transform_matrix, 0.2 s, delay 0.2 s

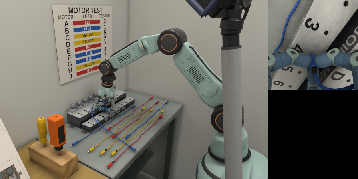R 564 47 47, 12 0 -99, 99 0 12, 7, tips 0 -12 132, 10 5 132, -9 5 132. Base. Camera -106 853 587, 48 -79 -37, -85 -53 3
matrix: -0.004 0.993 0.122 0.564 1.000 0.004 0.005 0.047 0.004 0.122 -0.993 0.047; gripper: 0.007; thumb: 0.000 -0.012 0.132; index: 0.010 0.005 0.132; middle: -0.009 0.005 0.132
base: 0.000 0.000 0.000

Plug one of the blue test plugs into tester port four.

matrix: -0.004 0.992 0.124 0.564 1.000 0.003 0.006 0.047 0.006 0.124 -0.992 0.037; gripper: 0.004; thumb: 0.000 0.005 0.119; index: -0.011 -0.006 0.113; middle: 0.012 -0.007 0.112
